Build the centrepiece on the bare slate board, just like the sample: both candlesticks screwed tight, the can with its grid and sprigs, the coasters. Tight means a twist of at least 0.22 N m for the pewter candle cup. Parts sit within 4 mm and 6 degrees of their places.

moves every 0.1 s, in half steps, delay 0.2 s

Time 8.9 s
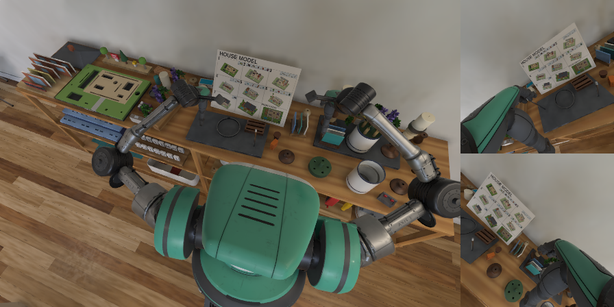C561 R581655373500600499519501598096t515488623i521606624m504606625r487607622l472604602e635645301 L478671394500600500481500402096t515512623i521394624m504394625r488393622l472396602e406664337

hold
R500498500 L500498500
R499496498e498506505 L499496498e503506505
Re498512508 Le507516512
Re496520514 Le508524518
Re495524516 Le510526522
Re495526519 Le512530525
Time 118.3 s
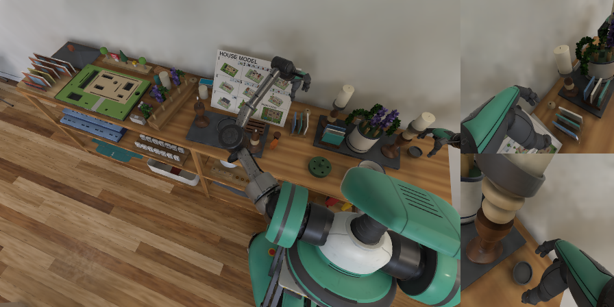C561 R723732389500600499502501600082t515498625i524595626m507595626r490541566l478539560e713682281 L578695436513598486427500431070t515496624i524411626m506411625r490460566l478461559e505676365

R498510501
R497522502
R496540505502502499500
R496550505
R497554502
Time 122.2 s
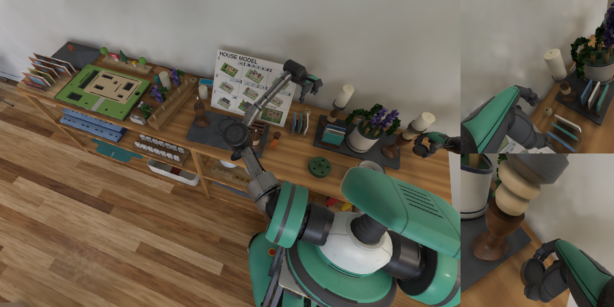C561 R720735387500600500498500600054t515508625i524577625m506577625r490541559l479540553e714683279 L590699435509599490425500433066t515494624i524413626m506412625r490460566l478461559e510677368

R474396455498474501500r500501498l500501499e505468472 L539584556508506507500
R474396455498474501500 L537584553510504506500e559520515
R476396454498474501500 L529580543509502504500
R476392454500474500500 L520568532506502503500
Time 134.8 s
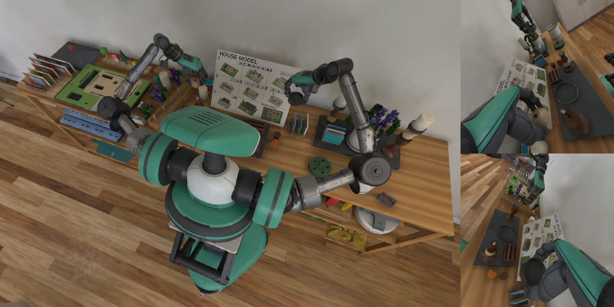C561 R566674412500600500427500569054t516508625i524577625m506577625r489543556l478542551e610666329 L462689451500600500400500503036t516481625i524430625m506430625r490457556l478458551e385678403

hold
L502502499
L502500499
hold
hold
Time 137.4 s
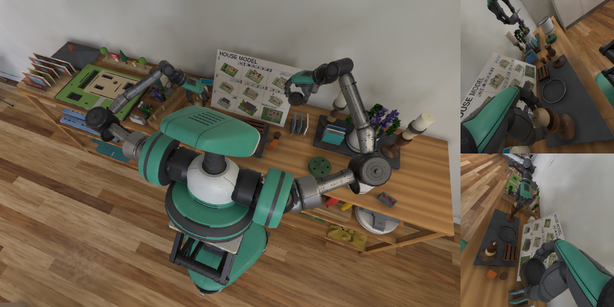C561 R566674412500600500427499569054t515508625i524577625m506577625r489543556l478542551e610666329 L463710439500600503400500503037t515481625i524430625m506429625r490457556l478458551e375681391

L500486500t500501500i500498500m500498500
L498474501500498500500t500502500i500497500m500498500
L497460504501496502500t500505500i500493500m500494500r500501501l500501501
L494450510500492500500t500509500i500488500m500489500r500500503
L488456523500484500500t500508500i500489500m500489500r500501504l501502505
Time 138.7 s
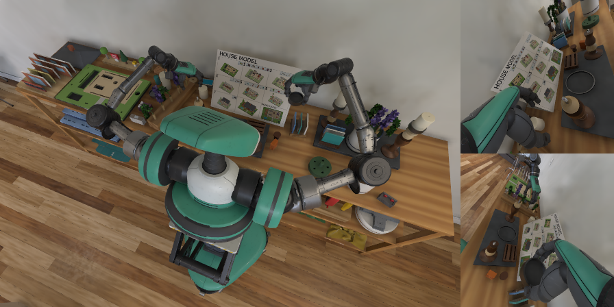C561 R566674412500600500427500569054t515508625i524577625m506577625r489543556l478542551e610666329 L455699457499600503407500464063t514493625i524415626m506415625r490459565l478461559e377679393

L473500561501460502500
L473500561503460501500
L474502560503460501500
L480510557503460501500
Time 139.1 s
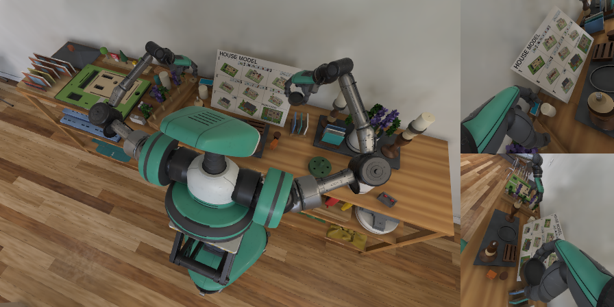C561 R566674412500600500427500569054t515508625i524577625m506577625r489543556l478542551e610666329 L449699470497600502421499438063t514493625i524415626m506415625r490460566l478461560e379679396

L486520556501458502500
L492528555500458500500
L499534556500460500500
L503540554501460502500
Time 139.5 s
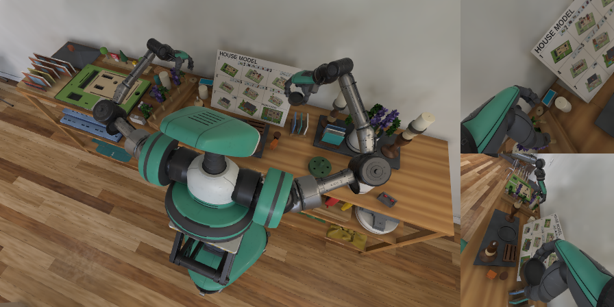C561 R566674412500600500427500569054t515508625i524577625m506577625r489543556l478542551e610666329 L444701482496600502443499418063t514493625i524415626m506415625r490460566l478461560e382680399

L503542554501460502500
L503540554503460501500
L503540554503460501500e535504529
L503540554501458502500
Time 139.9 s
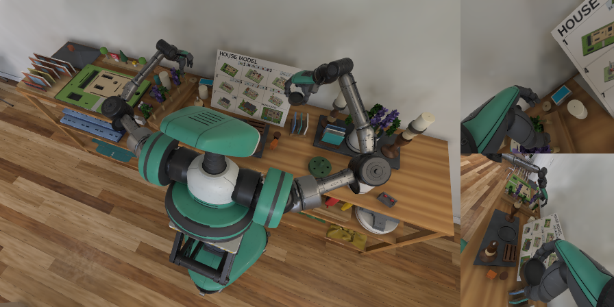C561 R566674412500600500427500569054t515508625i524577625m506577625r489543556l478542551e610666329 L444709494496600500469499405063t514493625i524415626m506415625r490460566l478461560e388682406

L501538555501458502500
L503540554501460502500
L500542553501460502500
L502542552501460502500
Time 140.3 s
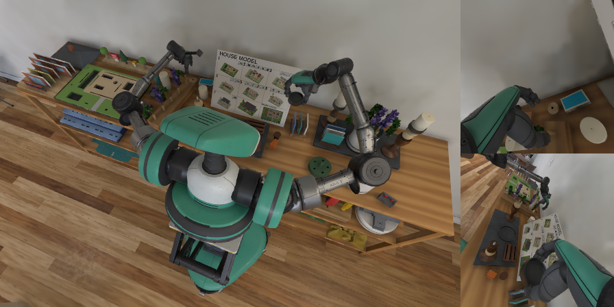C561 R566674412500600500427500569054t515508625i524577625m506577625r489543556l478542551e610666329 L445717505495600500499500400063t514493625i524415626m506415625r490460566l478461560e397683412

L502542549500462500500
L503546542500468500500
L499548531501476502500
L498542517501486502500
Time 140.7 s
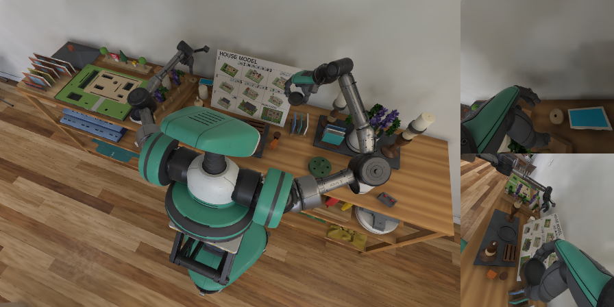C561 R566674412500600500427500569054t515508625i524577625m506577625r489543556l478542551e610666329 L445725516495600498527499404063t514493625i524415626m506415625r490460566l478461560e410685419

L499530507
L500516500
hold
hold
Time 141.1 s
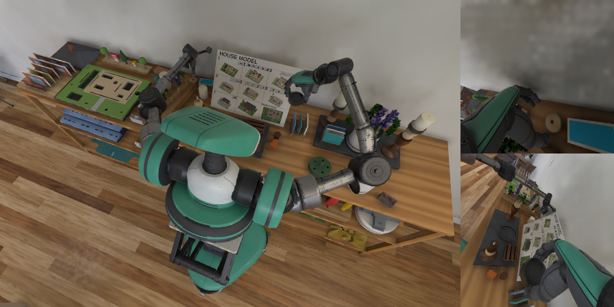C561 R566674412500600500427500569054t515508625i524577625m506577625r489543556l478542551e610666329 L445734521495600498538500407063t514493625i524415626m506415625r490460566l478461560e418687422

hold
hold
L500510500
L500522500
L500538500
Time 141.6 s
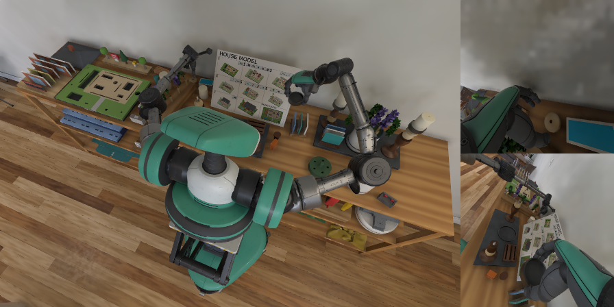C561 R566674412500600500427500569054t515508625i524577625m506577625r489543556l478542551e610666329 L445735521495600498538500407063t514493625i524415626m506415625r490460566l478461560e418688422

L499548498
L499552498e501514497
L497546499502498499500e501512497
L497532499e502510499
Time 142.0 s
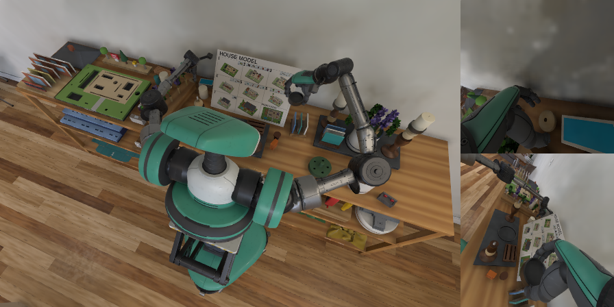C561 R566674412500600500427500569054t515508625i524577625m506577625r489543556l478542551e610666329 L445744520495600498538500407063t514493625i524415626m506415625r490460566l478461560e419691421

L499522498
L499512498
hold
hold
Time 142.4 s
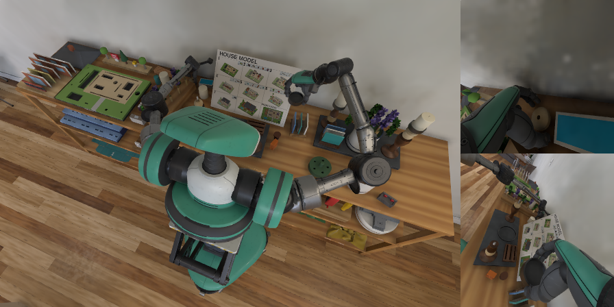C561 R566674412500600500427499569054t515508625i524577625m506577625r489543556l478542551e610666329 L445750520495600498539500408063t514493625i524415626m506415625r490460566l478461560e419693421

hold
Rt502516499
hold
L499496498
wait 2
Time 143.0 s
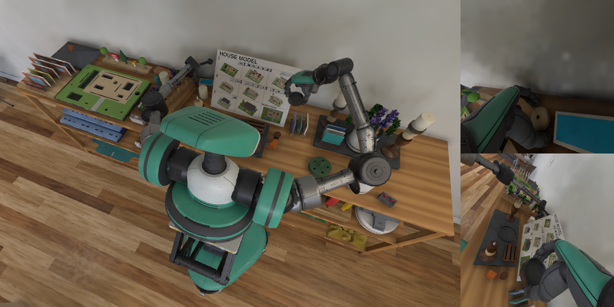C561 R566674412500600500427500569054t516508625i524577625m506577625r489543556l478542551e610666329 L445750520495600498539500408063t514493625i524415626m506415625r490460566l478461560e419693421

hold
Lt501498500i500503500m501503500
Lt501496500i500505500m501505500
Lm500505500
Lt500496500i500505500m500505500
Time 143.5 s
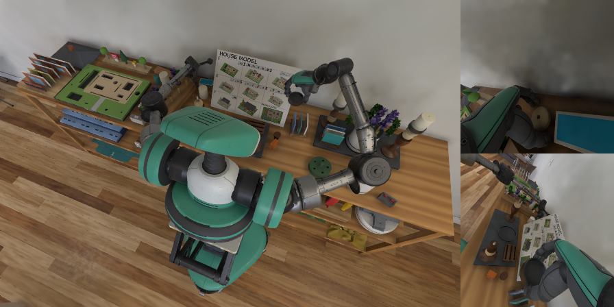C561 R566674412500600500427500569054t516508625i524577625m506577625r489543556l478542551e610666329 L444750520495600498539500408061t515492625i524416626m506416625r490460566l478461560e419693421

Lt500496500i500505500m500505500
Rt500516499 Lt500496500i500505500m500505500
Lt500496500i500505500m500505500
Lt500496500i500506500m500505500
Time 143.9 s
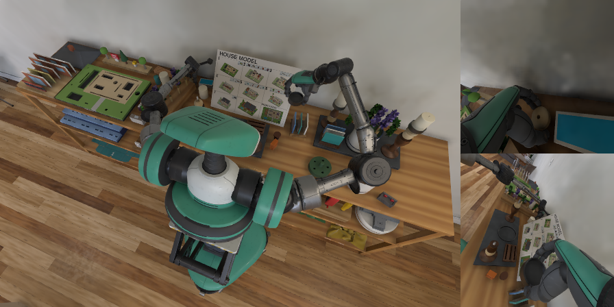C561 R566674412500600500427500569054t516508625i524577625m506577625r489543556l478542551e610666329 L444750520495600498539500408049t515487625i524423626m506423625r490460566l478461560e419693421

Lt500496500i500506500m500505500
Lt500499500i500501500m500501500
Lt500493499i499502499m500502499r500500499l501500499
Lt501487498i499504499m500504499r500500497l501500497
L500498500t501484497i499507498m500506498
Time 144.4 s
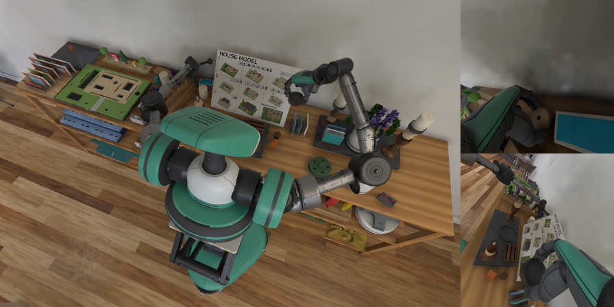C561 R566674412500600500427500569054t515508625i524577625m506577625r489543556l478542551e610666329 L444750520495600498539500408043t515486625i524428626m506427626r490460566l478461560e419693421

L500488500r500500497
L499476498500502500500t500485498i499509499m500509498r500500497l501499497
L499454494500506500500i499509499
L500434488500510500500r500500497
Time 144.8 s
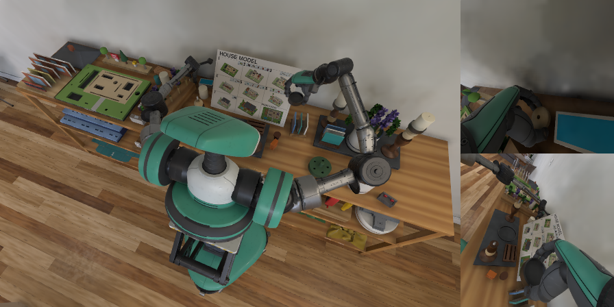C561 R566674412500600500427500569054t515508625i524577625m506577625r489543556l478542551e610666329 L445749520495600498539500408041t515483624i524427625m506427625r490460563l479461557e419693421

L497412479500516500500t501484497m499507498r500500497l500500498
L497400470500524500500
L496394465500528500500r500499497l500500498e445462480
L495390464500532500500
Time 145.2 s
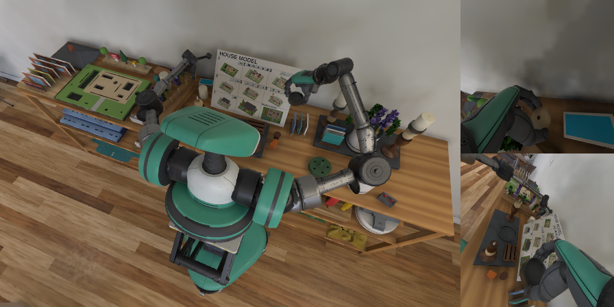C561 R566674412500600500427499569054t515508625i524577625m506577625r489543556l478542551e610666329 L444737518495600499532501405041t515484625i524428626m506428625r490460560l479460554e413689420

L496390461497532499500
L496390461497532499500r499499499l500499499
L496388461500534500500
L496388461500534500500
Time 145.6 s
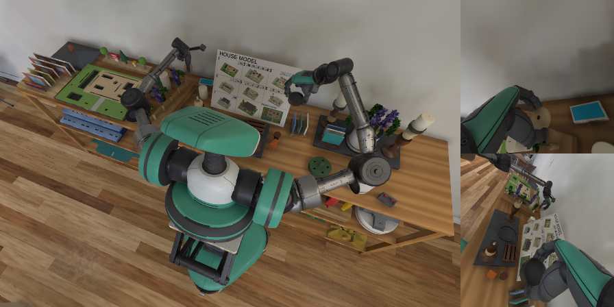C561 R566674412500600500427499569054t515508625i524577625m506577625r489543556l478542551e610666329 L443714511495600500511501401041t515484624i524428626m506427625r490459557l479460552e402682416

L498392460498532501500r500498499l500499499e486464487
L502400460497532499500
L516418452499532498500
L533442445500532500500
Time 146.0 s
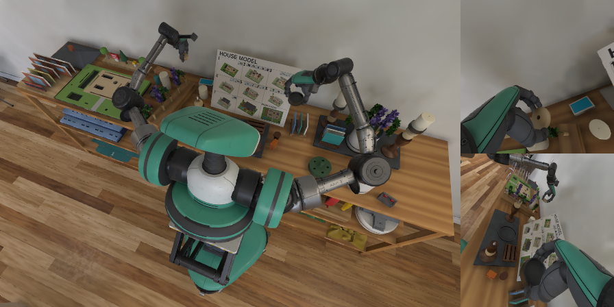C561 R566674412500600500427500569054t515508625i524577625m506577625r489543556l478542551e610666329 L443692503495600501487501401041t515484624i524428626m506427625r490458556l478459551e398675413

L555472435500534500500
L569494427498534501500
L578508422498532501500
L581512420499532498500
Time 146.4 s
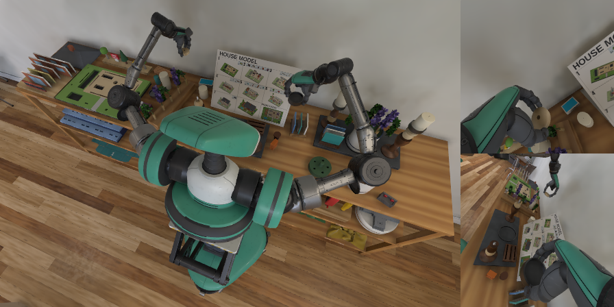C561 R566674412500600500427500569054t515508625i524577625m506577625r489543556l478542551e610666329 L449679492495600503464501407041t515484624i524428626m506427625r490457556l478458550e396672411

L583514419499532498500e496502497
L583514419499532498500
L577512425499530498500
L568512434497526499500
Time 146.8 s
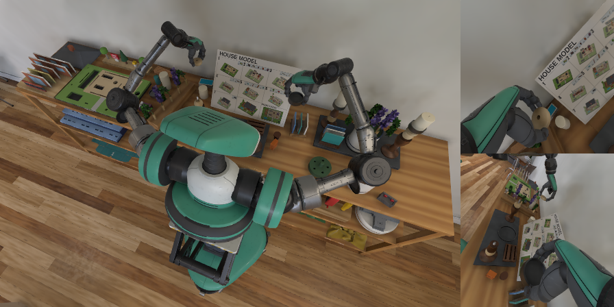C561 R566674412500600500427500569054t515508625i524577625m506577625r489543556l478542551e610666329 L466681475496600504443501418041t515484624i524428626m506427625r490457556l478458550e394674410

L551508453498520501500
L535504469500514500500
L516502484
hold
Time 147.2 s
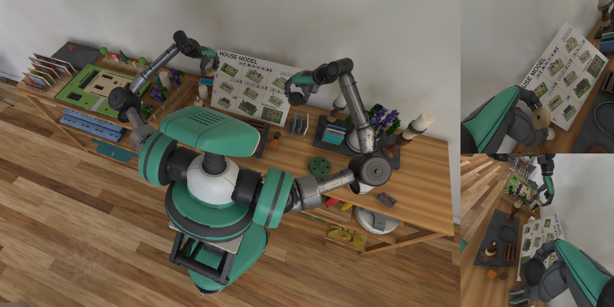C561 R566674412500600500427500569054t515508625i524577625m506577625r489543556l478542551e610666329 L480683461496600504429500430041t515484624i524428626m506427625r490457556l478458550e396675411

hold
hold
B498502500
B491509500
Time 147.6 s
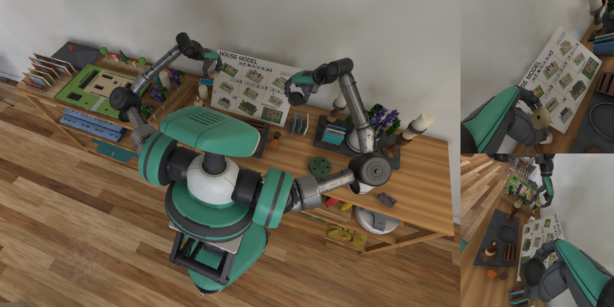C561 R566674412500600500427500569054t515508625i524577625m506577625r489543556l478542551e610666329 L482683459497600504427500432041t515484624i524428626m506427625r490457556l478458550e396675412

B482519499
L491496496499500498500 B474527499
B470532499
B469534499
